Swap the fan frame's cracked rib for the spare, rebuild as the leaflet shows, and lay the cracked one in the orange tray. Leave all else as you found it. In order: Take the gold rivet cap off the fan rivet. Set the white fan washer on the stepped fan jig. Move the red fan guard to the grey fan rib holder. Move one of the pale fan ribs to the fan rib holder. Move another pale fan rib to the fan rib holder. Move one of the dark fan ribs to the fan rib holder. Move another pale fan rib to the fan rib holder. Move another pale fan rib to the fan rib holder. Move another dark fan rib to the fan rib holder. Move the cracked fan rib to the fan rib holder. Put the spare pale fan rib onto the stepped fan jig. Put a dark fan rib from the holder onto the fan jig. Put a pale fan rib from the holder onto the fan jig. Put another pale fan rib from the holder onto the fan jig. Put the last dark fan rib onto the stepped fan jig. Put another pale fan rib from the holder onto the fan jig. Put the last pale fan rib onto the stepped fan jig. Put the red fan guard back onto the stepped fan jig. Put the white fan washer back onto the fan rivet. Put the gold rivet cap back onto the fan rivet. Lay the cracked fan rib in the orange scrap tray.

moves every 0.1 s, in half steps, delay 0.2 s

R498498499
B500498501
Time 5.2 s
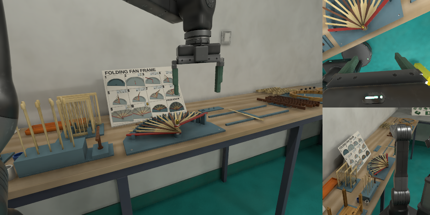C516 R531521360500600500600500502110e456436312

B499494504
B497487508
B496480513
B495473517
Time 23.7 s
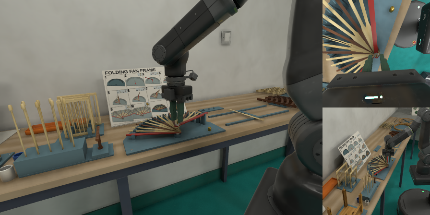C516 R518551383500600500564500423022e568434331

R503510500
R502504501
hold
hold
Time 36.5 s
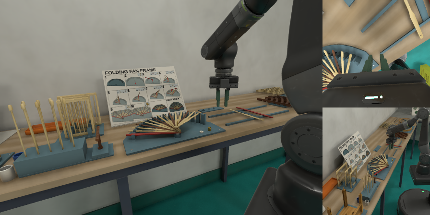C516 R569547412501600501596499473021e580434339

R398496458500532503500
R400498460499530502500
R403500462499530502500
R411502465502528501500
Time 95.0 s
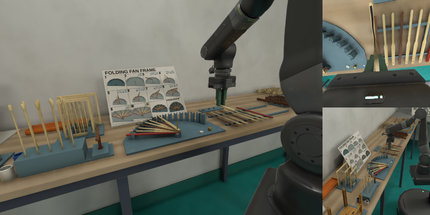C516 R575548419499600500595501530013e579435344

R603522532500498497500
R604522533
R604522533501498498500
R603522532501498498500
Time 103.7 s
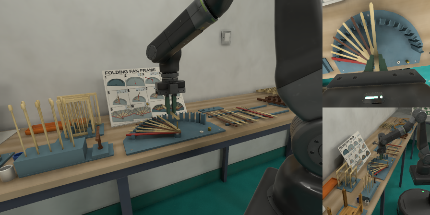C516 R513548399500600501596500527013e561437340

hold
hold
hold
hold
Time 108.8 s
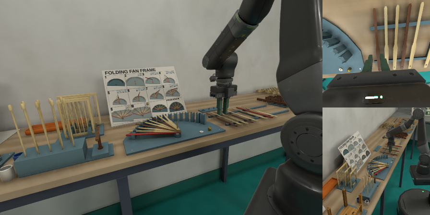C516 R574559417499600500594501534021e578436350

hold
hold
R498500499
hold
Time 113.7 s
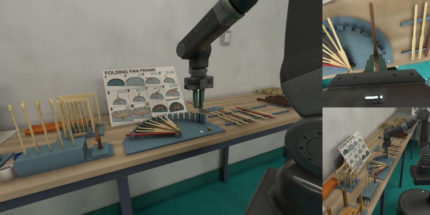C516 R541546407501600501598499521013e573434338

R413502474499510502500
R429508480499508502500
R448512486500506503500
R473516492
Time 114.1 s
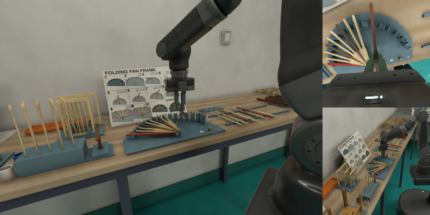C516 R521546401501600501599499513013e566435338

R493516496
R501510498500500500500
hold
hold
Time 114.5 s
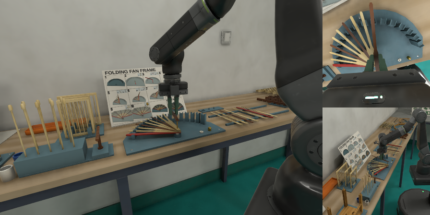C516 R516549400500600501599500511013e562436340

hold
hold
hold
R503498500
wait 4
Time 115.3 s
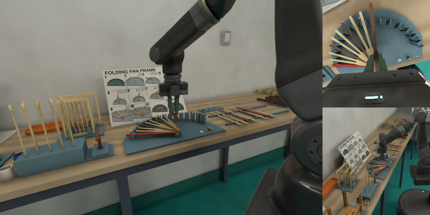C516 R516549400500600501599500511013e562437340

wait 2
R498502499
R498504499
R500508497
R501514498
R501522498
R500528500
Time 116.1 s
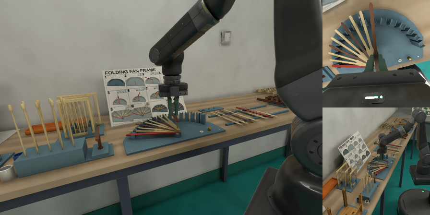C516 R516550400500600501599500511013e561437340

R501526498
R501522498
hold
hold
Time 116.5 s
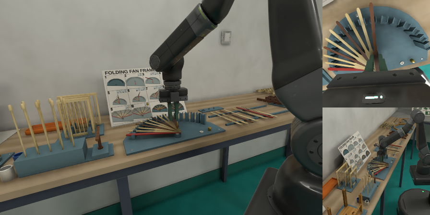C516 R516556400500600501599500511013e558438342

hold
R500500500500500500510
R501500498500500500508
hold
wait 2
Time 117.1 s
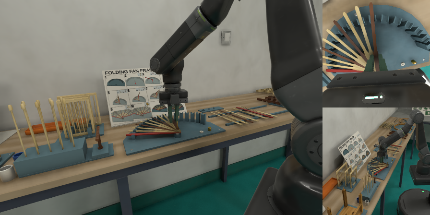C516 R516558400500600501599500511013e558438343

hold
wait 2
R502488501
R504474501
R516454503
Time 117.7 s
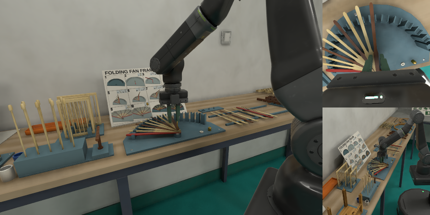C516 R516558400500600501599500511021e558438343

R532444507500498500500
R559454515500494500500
R584476523500490500500
R597492529500490500500
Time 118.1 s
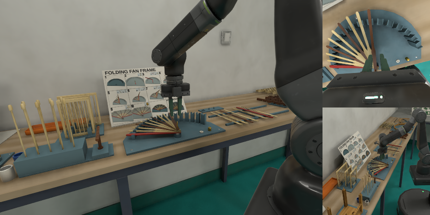C516 R519549401500600501599500511021e563436340

R600498529500490500500
R598498528498490499500
R599500526500490497500
R600502529501490498500
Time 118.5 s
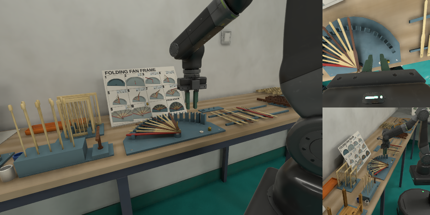C516 R538546407499600501598501519021e572434338

R600506529501490498500
R597520526501490498500
R591534524501490498500
R581544523498490499500
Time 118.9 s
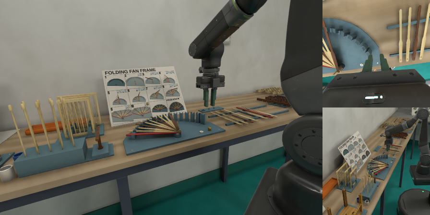C516 R560546413499600500597501526021e577434340

R568550520498492499500
R551546515501494498500
R537538509
R520528504
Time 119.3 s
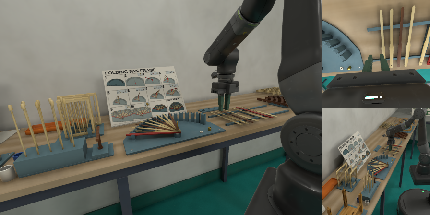C516 R577555418499600499595501532021e579436348

R506520500
R500510497
hold
hold
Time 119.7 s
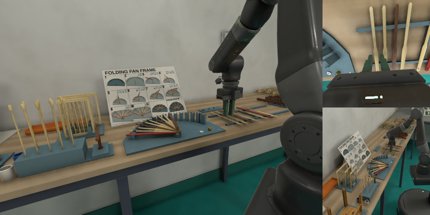C516 R582562420500600500594500534021e579438354

hold
hold
hold
R498500499
hold
R498498499
R498498499
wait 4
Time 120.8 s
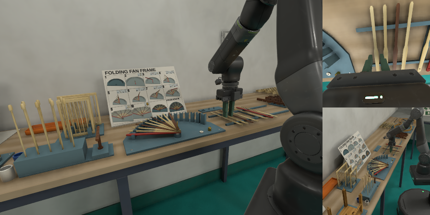C516 R582562420500600500594500534021e579438354

hold
R501508498
R501514498500498500500
R500516500
R500514500
R500508497
R500502497
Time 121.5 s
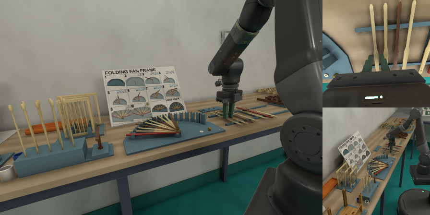C516 R582565420500600500594500535021e579438356

hold
R501500498500500500488
hold
R498498499
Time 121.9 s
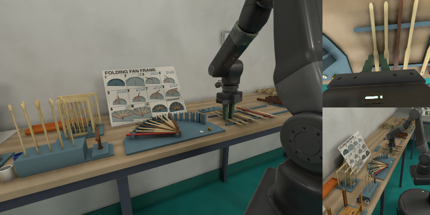C516 R582566420500600500594500535021e579439357

R498498499
hold
hold
hold
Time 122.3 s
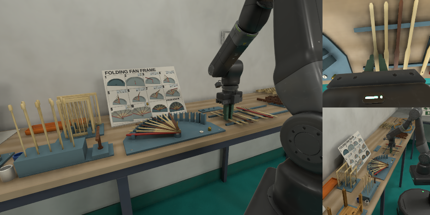C516 R582566420500600500594500535013e579439357

R500498497500500500496
R500498497500500500504
hold
R500500500
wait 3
R498486499
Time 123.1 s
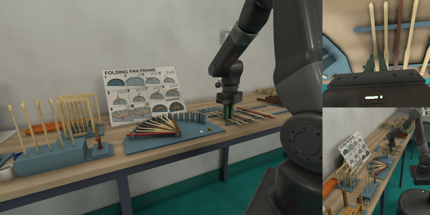C516 R582566420500600500594500535013e579439357

R493472496
R477454490500504500500
R457440486500508500500
R436434479500512500500
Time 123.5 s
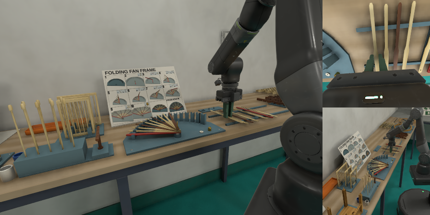C516 R581562419500600500594500534013e579438355

R422438474500514500500
R409452470500516500500
R402468469500518500500
R399484470500518503500
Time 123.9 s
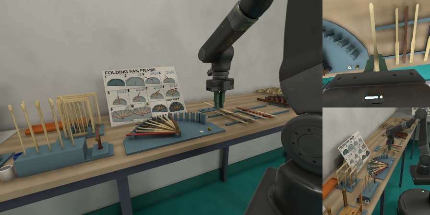C516 R566549415501600501597499525013e578434343

R397494468500518503500
R395500468499520502500
R395502468499520502500
R402502469502518501500
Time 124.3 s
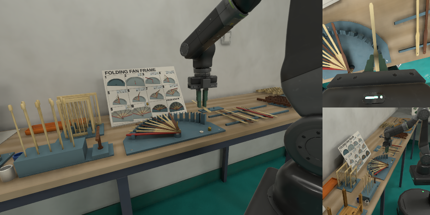C516 R545546408501600501599499512013e574434338

R410502472502516501500
R426506478499514502500
R445512484499510502500
R471516490
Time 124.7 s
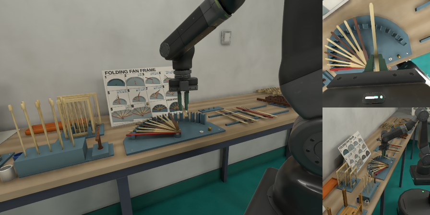C516 R524546402501600501600499498013e568435338

R490516496
hold
R501502498500502500500
R501500498
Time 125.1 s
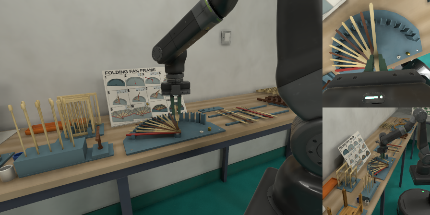C516 R519549400500600501600500495013e563436339

hold
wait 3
R503500500
hold
hold
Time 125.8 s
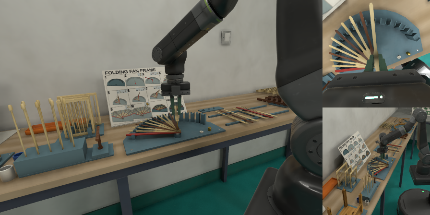C516 R519549400500600501600500494013e563436340

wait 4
R500500497
R500504497
R500508497
R501514498
R501522498
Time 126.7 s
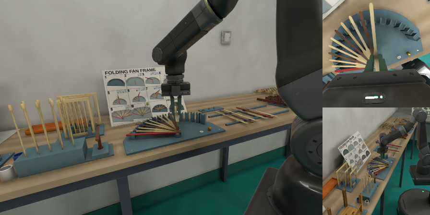C516 R519550400500600501600500494013e563436340

R501528498
R500524500
R500516500
R501508498
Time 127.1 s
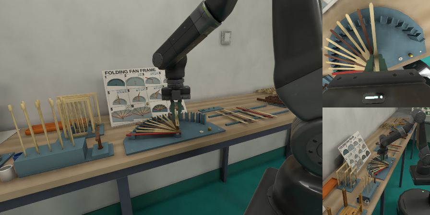C516 R519555400501600501600499494013e560437342

R501502498
hold
hold
R501498498500500500510
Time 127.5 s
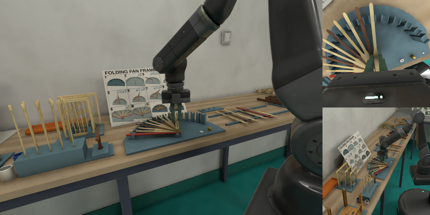C516 R519557400500600501600500494013e559438343

R501498498500500500508
hold
hold
hold
hold
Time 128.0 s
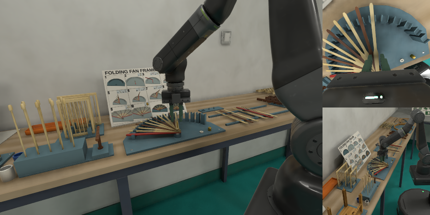C516 R519557400500600501600500494021e559438343

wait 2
R501488498
R504474501
R517454505502496501500
R536444510500494500500
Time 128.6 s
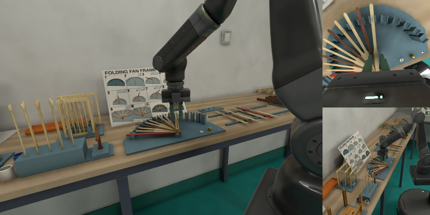C516 R519555400500600501600500494021e560438342

R566456518500490500500
R589480526500486500500
R601496530500484500500
R601500530500482500500
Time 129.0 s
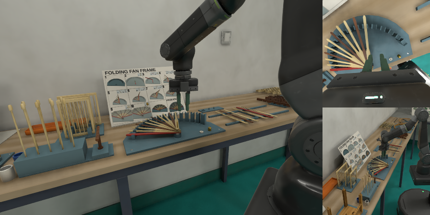C516 R529546403500600501600500501021e567435338

R601500530498482499500
R601500530500484497500
R601508530501484498500
R601516530501484498500
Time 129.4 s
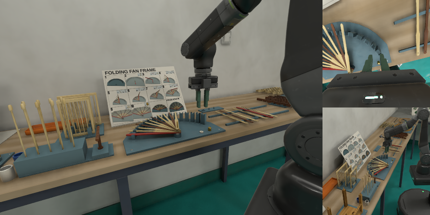C516 R551546410499600500599501513021e575434338

R600526529498484499500
R595536528498484499500
R587542526501486498500
R577542522501488498500
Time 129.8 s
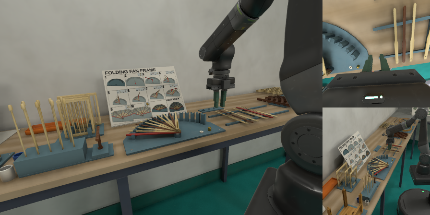C516 R572550417499600500597501525021e579434343

R562540517501490498500
R545534513501492498500
R524526506
R507520501
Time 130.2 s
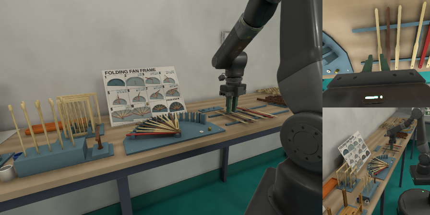C516 R587559421499600500594501533021e581437352

R500510500
R498502499
hold
hold
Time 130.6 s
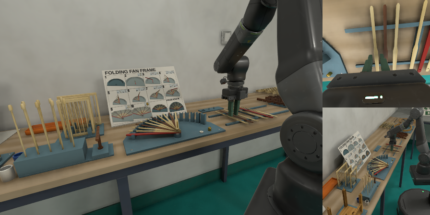C516 R589562422500600500594500534021e582438357

hold
hold
hold
hold
R498500499
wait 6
R500506497
R500514497
R500516497
R498512499
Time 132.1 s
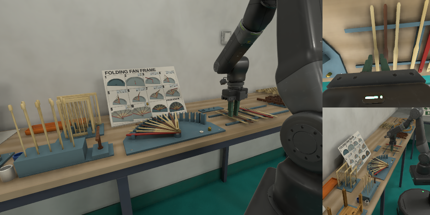C516 R589563422500600500594500534021e582439357

R500506497
hold
hold
R500500500500500500488
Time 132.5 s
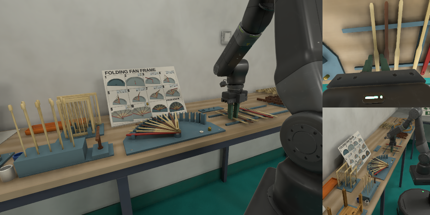C516 R589566422500600500594500534021e581439359

hold
hold
hold
hold
R500498497500500500496
